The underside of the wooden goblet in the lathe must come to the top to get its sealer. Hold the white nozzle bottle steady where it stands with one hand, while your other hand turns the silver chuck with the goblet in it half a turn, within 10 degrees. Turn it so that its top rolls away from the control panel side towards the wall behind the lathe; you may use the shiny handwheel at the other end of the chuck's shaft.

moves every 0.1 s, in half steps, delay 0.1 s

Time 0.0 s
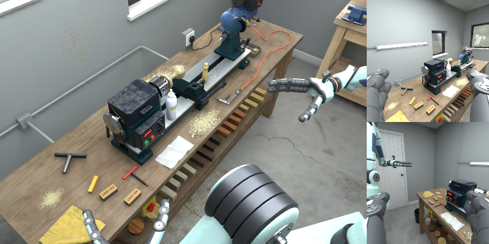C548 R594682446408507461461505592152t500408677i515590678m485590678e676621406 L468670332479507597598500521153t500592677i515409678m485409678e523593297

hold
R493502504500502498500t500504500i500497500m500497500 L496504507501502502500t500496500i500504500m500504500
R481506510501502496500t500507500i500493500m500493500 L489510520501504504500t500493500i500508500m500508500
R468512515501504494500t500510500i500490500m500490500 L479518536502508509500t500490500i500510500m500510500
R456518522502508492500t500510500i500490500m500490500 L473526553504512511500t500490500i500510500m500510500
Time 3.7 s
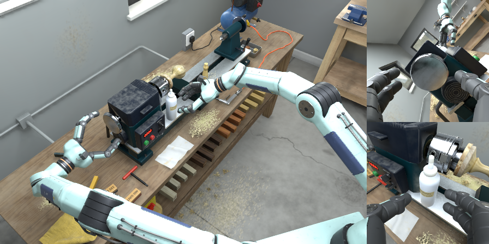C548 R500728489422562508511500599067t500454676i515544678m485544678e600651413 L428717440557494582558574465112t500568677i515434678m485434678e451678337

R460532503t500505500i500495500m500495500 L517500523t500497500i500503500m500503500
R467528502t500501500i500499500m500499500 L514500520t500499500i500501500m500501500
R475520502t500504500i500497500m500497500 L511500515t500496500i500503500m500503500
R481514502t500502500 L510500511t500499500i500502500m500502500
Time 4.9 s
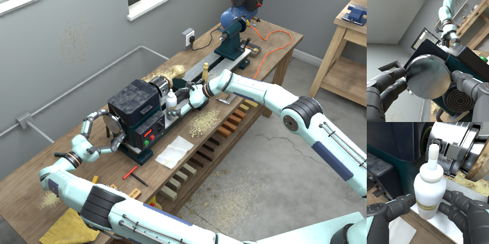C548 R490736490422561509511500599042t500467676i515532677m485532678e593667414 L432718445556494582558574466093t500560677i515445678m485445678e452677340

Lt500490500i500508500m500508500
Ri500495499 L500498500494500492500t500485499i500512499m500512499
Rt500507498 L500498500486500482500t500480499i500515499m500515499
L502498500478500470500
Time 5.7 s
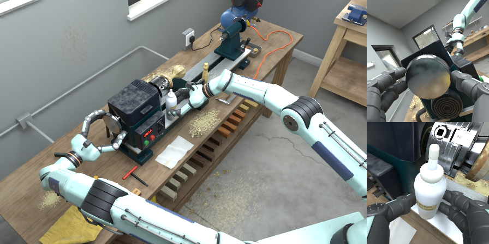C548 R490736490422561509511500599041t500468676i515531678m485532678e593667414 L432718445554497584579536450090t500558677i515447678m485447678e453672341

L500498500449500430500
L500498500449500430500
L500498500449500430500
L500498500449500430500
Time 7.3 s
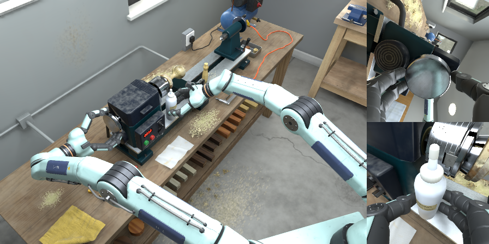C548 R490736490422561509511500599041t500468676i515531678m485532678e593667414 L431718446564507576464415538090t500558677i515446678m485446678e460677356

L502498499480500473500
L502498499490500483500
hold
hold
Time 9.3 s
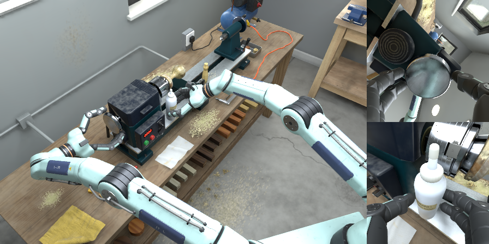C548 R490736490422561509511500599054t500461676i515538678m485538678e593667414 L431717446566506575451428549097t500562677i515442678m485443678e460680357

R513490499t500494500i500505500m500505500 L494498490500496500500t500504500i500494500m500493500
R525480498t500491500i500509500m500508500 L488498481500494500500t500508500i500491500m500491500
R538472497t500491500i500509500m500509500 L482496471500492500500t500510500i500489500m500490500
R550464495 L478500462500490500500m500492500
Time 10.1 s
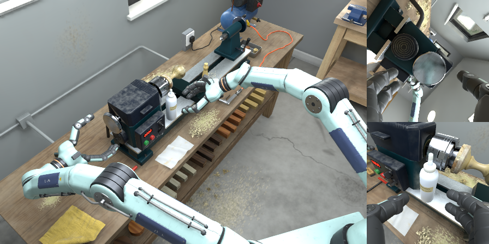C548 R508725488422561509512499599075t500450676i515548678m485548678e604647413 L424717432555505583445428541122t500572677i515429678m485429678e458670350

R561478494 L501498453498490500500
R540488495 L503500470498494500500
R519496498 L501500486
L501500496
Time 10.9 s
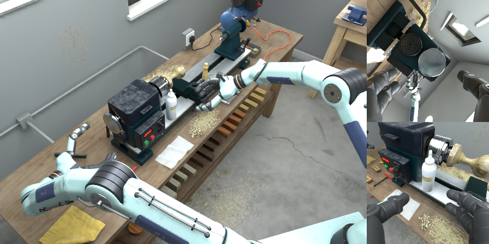C548 R520720486422562509511500599075t500450676i515548678m485548678e614637412 L424717423549506587442428538122t500573677i515429678m485428678e458660344

hold
hold
hold
hold
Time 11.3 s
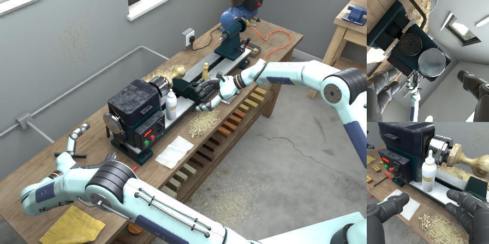C548 R520720486422562509511500599075t500450676i515548678m485548678e614637412 L424717423549506587442428538122t500573677i515429678m485428678e458660344

hold
hold
hold
hold
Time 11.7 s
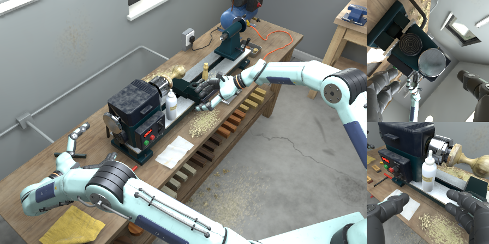C548 R520720486422562509511500599075t500450676i515548678m485548678e614637412 L424717423549506587442428538122t500573677i515429678m485428678e458660344

done
